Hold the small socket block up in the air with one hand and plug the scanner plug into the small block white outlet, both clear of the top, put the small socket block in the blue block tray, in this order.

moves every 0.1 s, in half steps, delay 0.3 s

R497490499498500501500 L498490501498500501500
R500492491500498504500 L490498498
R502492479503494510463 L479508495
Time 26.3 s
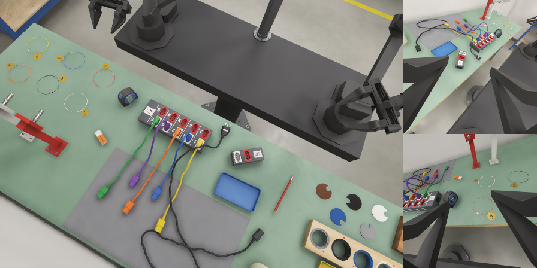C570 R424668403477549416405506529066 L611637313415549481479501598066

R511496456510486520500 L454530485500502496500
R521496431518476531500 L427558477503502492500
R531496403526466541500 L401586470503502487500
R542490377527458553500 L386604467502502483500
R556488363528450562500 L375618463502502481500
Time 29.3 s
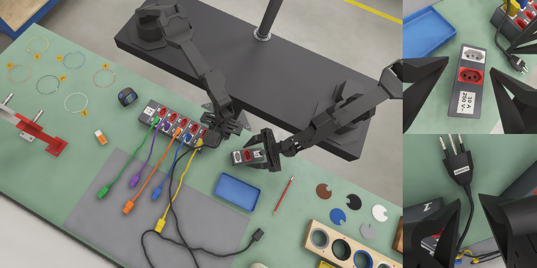C570 R534706315507596474589483459029 L556697297432572486481501598066

R507486501 L487482500
R511480503496498497500 L482486500496498506500
R513474504494498496500 L476492501496496506500
R515472508493496495500 L472500503495494507500
R518470509492496493500 L471508504495494507500
R516468505 L472516503
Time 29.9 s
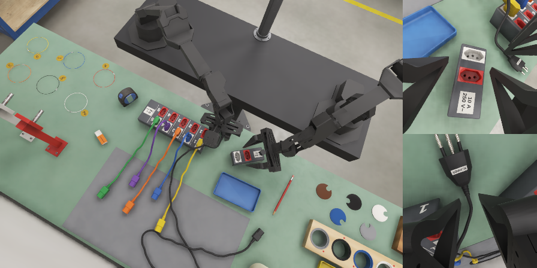C570 R534707315507596474589482459029 L555697297432572486480501598066

R513468500 L476522501
R512468496 L479526499
L479524498
L480516497
L481504498
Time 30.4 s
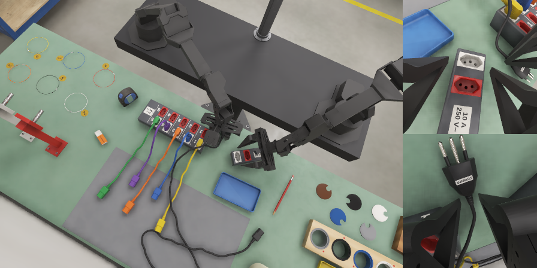C570 R535710317508596474590482460029 L552702298431570482479504598066

hold
L484486499
hold
R510470497493498495471 L487484500497500504460
L487484500497500504460
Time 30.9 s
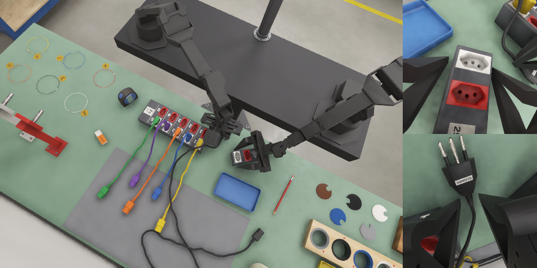C570 R535710317508596473590481460029 L551707297431571482477502597066

L487484500498500505460
L487484500498502505490
L487484500498502505490
L487484500497502504490
hold
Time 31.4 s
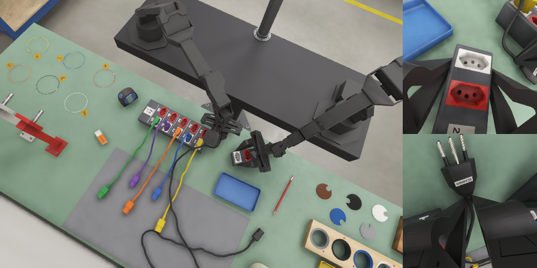C570 R535710317509596473590480461008 L550707297431570481476502597049

hold
hold
R507458501 L489474501
R504450503496500497500 L489460501
R499438507496498497500 L489442501
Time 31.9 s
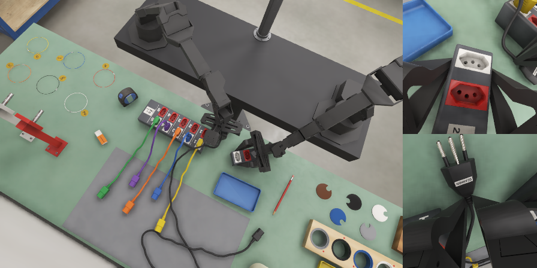C570 R535710317509596473590480461008 L550707297431570482477503597049

R496426509494496496500 L491424500497504504500
R492404506488488490500 L486406503496512506500
R488386504482478482500 L484390508497524508500
R482370496475466473500 L480392517502536512500
R477362487466456461500 L475404526511546517500
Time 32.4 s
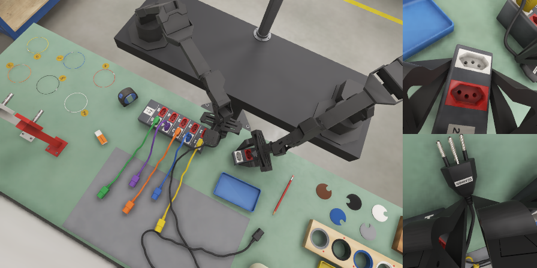C570 R534709319508596474590482461008 L551704298433572483474498596049

R475358482459450456500 L470418538519554519500
R474360484454450454500 L467426546524556524500
R476362488451452453500 L468436550527558526500
R477364494446452451500 L468446552529558526500
R477362494443454451500 L471450549529552526500
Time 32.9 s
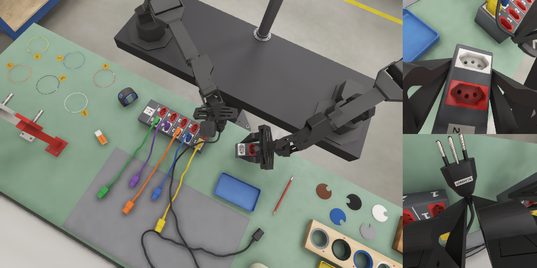C570 R532695320530590469593465488008 L549693303430571504499493600049

R474358493439458451500 L474454541524544524500
R472356494437462452500 L478460527517532520500
R473358496437466452500 L481464512510520515500
R474360498435470452500
R473358500432472452500
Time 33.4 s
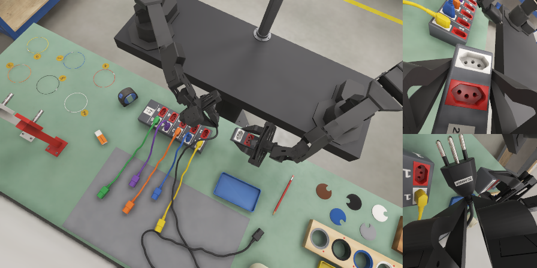C570 R527675318568562461573445541008 L545687316432556546540476588049

R473358500431474453500
R475360499431478454500
R487378496438484458500
R504404487448488464500
R530432475459492474500
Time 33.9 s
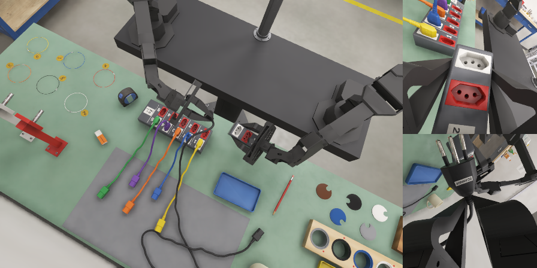C570 R522656317590522461544454577008 L544686317433553553547474585049

R553456468473494482500
R571472468483496489500
R579480470
R569478476 L491478491
R553474480
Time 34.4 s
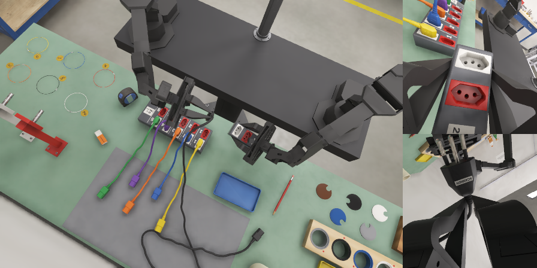C570 R524646313594496465532470590008 L544686317433553553547474585049

R533470485
R518468491
hold
hold
hold
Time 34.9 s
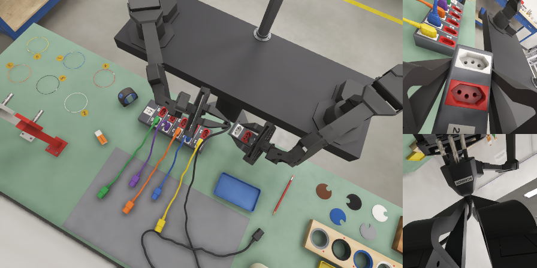C570 R536648309594495466531471591008 L544685317433553553547474585049

R508470503493498495500 L491472491497498508500
R512474505493496495500 L488464490497496508500
R522480507490494494500 L484452490496494509500
R531484511488490495500 L477438490495492512500
R537486515487488493500 L475424490491492514500
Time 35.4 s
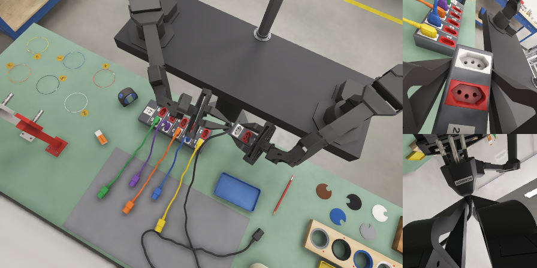C570 R536649308594494466531471591008 L544685317433553553547474585049

R539488518487488493500 L472416494490494516500
R533484517489490492500 L475418499490496516500
R525480514490492494500 L479426502
R516472510490494494500 L486438503493498513500
R510468506
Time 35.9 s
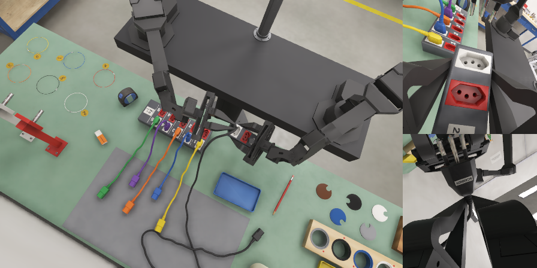C570 R541653310596492472525473593008 L541680316430552548543477587049

hold
hold
R511470508492498497500 L490456507496502509500
R514474511493496499500 L489456513
R518478513491496500500 L486452516
R518480513492494502500 L485450514498502510500
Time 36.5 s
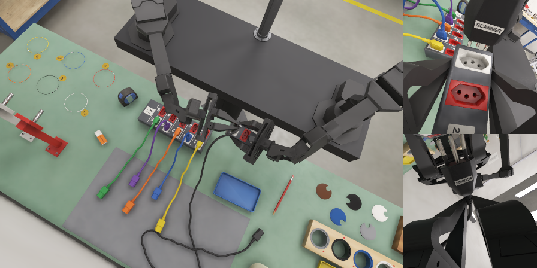C570 R543654311596491474523473594008 L541678315429552547542479588049

R517482511 L485448510
R511482508494496501500 L487448505
R507478505
L490452503
hold
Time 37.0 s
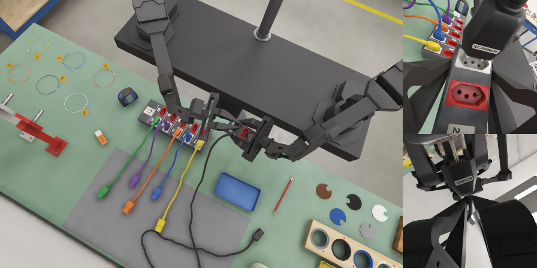C570 R545656312597493476521474594008 L540677317429552548543478588049

hold
R504474503495498498500 L491456505
R501478502496500497500 L491458505
R501482502497500499500
R501482502
R501486502499500498500
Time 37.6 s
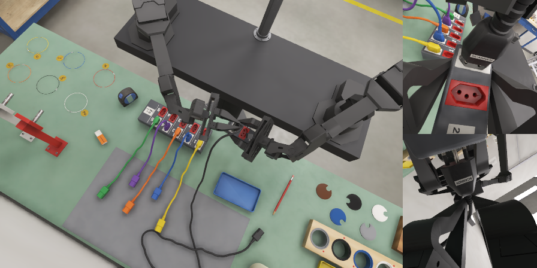C570 R545657312597494477521474594008 L539677317429552548543478588049

R500492504 L492458502
R500496504502500499500
R498496505
R498492505
R498488505499500498500
L491456500498498510500
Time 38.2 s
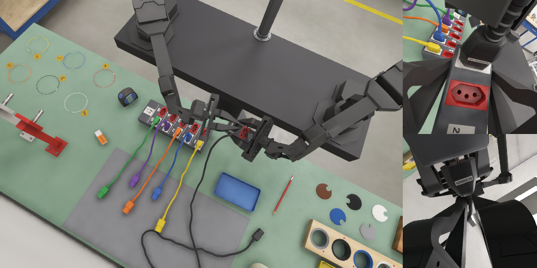C570 R545658312597495476521473594008 L539677317429552548543478588049

hold
L491456500
R500486504 L491454500
R501496506498498501500 L492450497
R505508509500498504500 L492444493497496513500
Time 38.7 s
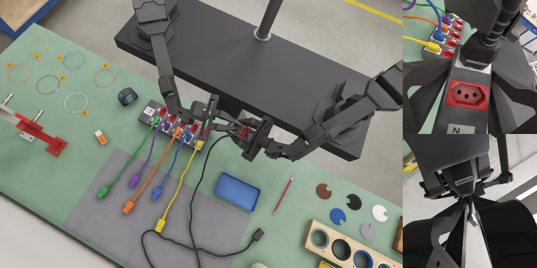C570 R545659313597494476521472593008 L539677317429552548543478588049

R507530514504496507500 L492434488497496515500
R510552520505496511500 L491424482497494520500
R512574523506494512500 L490412476498492521500
R513588525508494516500 L487402471498490523500
R515608528512492519500 L485392463498488526500
R518626531515492521500 L484382456499486530500
R520644535519490524500 L483374450499484532500
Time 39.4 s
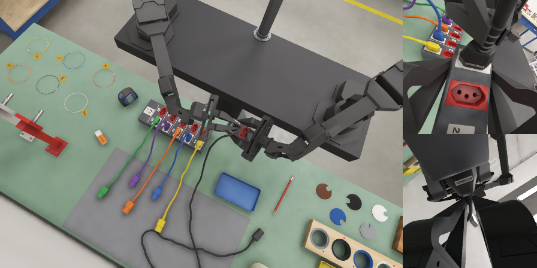C570 R545661313597495476521471593008 L539677317430552548543478588049

R524658537521490527500 L481366447500482534500
R525660536521490527500 L482362444
R525660536 L482362444498482535500
L482362444
R525652535 L482364444
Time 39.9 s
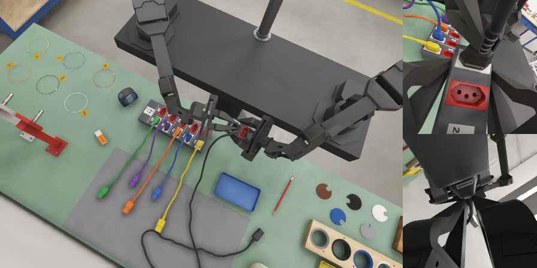C570 R545663314597496477521470593009 L539677318430552548543478587049

R523634531518490522500 L483372450499484532500
R518608527515492519500 L484384456499486530500
R513572520509494513500 L486404469499490525500
R507532514504496507500 L488426481499494521500
R500488504497498499500 L490450494500496513500
R494448496492502493500 L494470505500500509500
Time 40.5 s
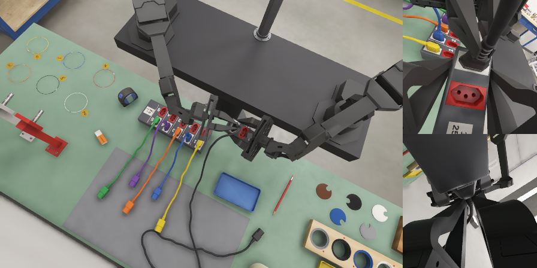C570 R545664315597497477521471593009 L539677318430552548543478588049

R490422489487504489500 L497486513500502504500
R487404484484506486500 L498496519500504500500
R487400484 L501500520500506500500
R487400484
hold
hold
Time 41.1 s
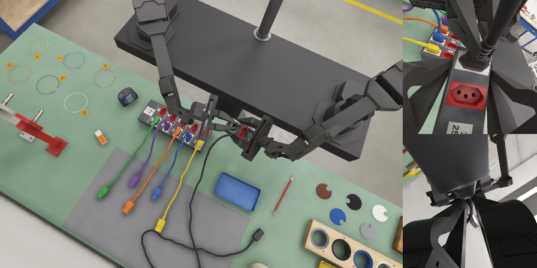C570 R545663314597496476522471593009 L539676318429551548543478588049

R488414490486504487500 L501498520497506499500
R489426492487504489521 L499492516498504501500
R493436495490502489500 L498486514
R495450498492502493500 L497482511497502504500
R497462504 L495476503
R497466504492500497500
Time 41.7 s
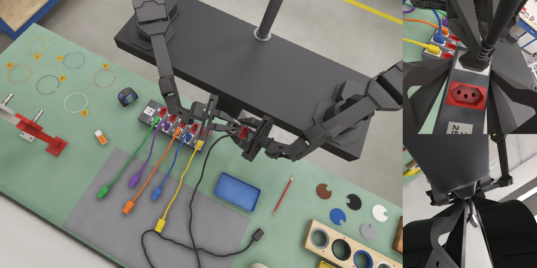C570 R545662314597496476522471593015 L539676317428551548543478587049

R489470505
R480476508493500499500
R457486513496500502500 L495478491
R437488517497500504536 L494480476494498505500
R426480518497506508500 L492490450488496504500
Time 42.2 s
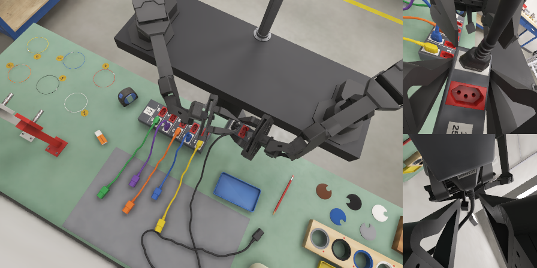C570 R544662314597494476522471593030 L539676319429552549544478587049

R430472516497512513500 L491500417482494500500
R446462517499524521500 L491508390477492498500
R463456519501532529500 L491512374474492498500
R473452521503542537500 L491512365473492496500
R477452525506548542500 L489510361470492495500
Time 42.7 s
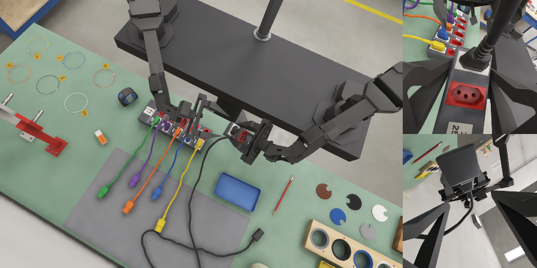C570 R533667316596503471529469591066 L539680311430556544542482589049

R481452528506552546500 L491510356470492495500
R479454529506552546500 L492510358470492495500
R479452524504546543500 L495510377475492495500
R479454520500540536500 L493508400479494498500
R480454517497534533500 L494506422484496499500
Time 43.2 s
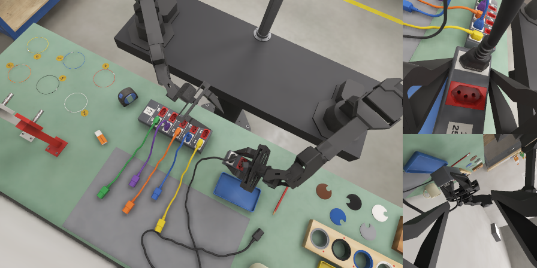C570 R527666320577533445563474573066 L538687286433568531538495592049

R483454515493530530500 L490502446488498502500
R486454516493526530500 L491500460
R488452515493522530500 L492500471
R488448511491520530500 L493498477
R486442507490518528500 L492492480
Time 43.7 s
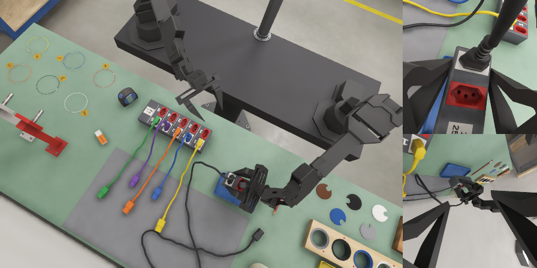C570 R524665323551553432584484551066 L539694273436573524537501593049

R488440504489514522500 L493486481495496507500
R492442502489508513500
R497444499
hold
hold
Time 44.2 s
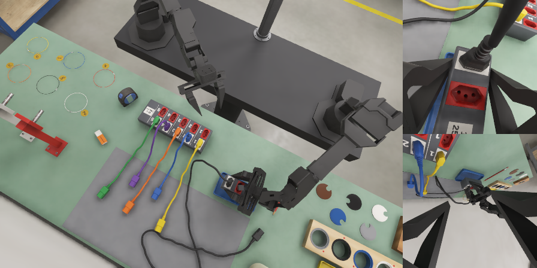C570 R521665325532562428592499540066 L538697272436573523537503593049

L498486488497496504500
L500494487
L503506485496494502500
L505516484
L505522484496494502500
L504524487
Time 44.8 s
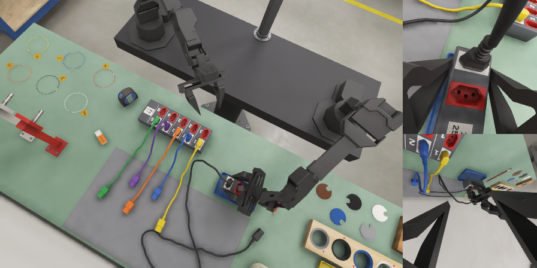C570 R520664325530562428592501540066 L538697271436573522536503593049

L501520488
L500512491
L499500489
L500496491497498504510
hold
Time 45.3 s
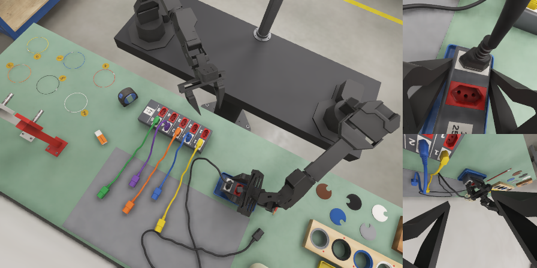C570 R520664325530562428592501540066 L539705271436574521535504594049

hold
hold
L501490493499498503497
hold
hold
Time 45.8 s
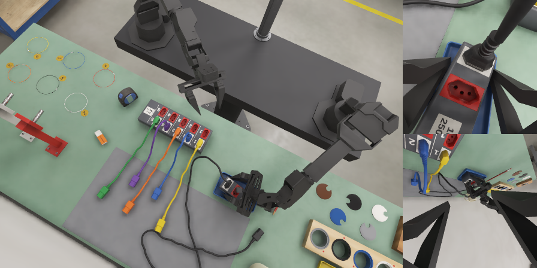C570 R520664325530562428592501540066 L539706270435574520534504594060

hold
hold
L503486492499498503509
L504482491
L509474486
L518460482497500504500
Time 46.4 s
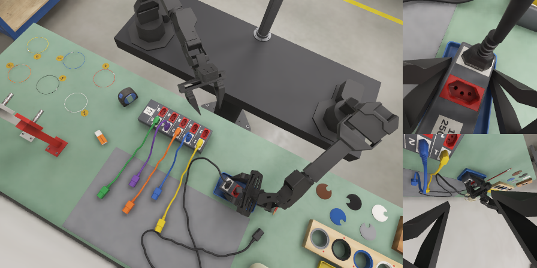C570 R520664325530562428592501540066 L539706270435574520534504594057

L528444476495500503500
L541424470
L551406464490498507500
L561400462
L571402463
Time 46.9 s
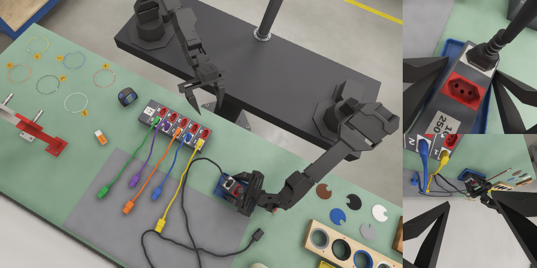C570 R520664325530562428592501540066 L541706270437575522536503593066

L583408469494500505500
L598412476
L611414483
L617418491
L615424497
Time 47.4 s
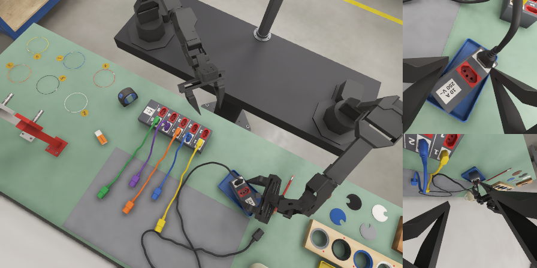C570 R520664325530562428592501540066 L554694265436574520535505593066

L596434502
L573444505
L545456504
hold
hold
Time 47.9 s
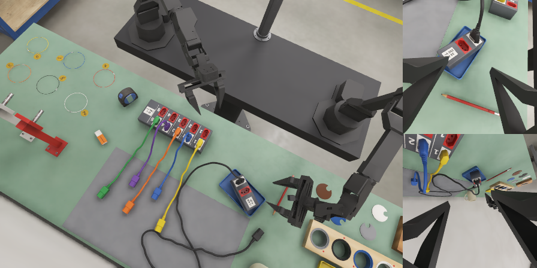C570 R520664325530562428592501540066 L575685263436574520535505594066

hold
hold
hold
hold
hold
